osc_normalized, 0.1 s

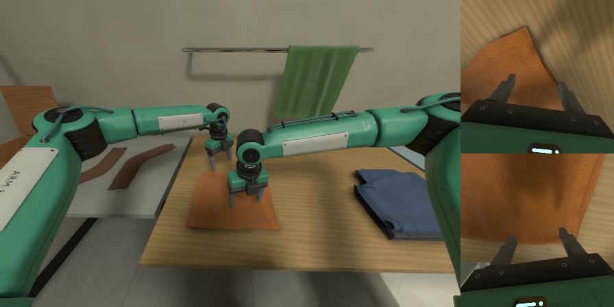R 468 -49 858, 0 0 -100, 26 -97 0, 80. L 662 38 866, -2 -5 -100, 69 -72 2, 80. Base. Head 0 34. Camera 144 0 1269, 82 0 -57, 0 -100 0

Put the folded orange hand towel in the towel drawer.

[-0.026, 0.055, -0.015, 0.001, -0.001, -0.086, -0.46, -0.025, -0.054, -0.027, 0.009, -0.011, -0.227, -0.45, 0.000, 0.000, 0.000, 0.000, 0.000]
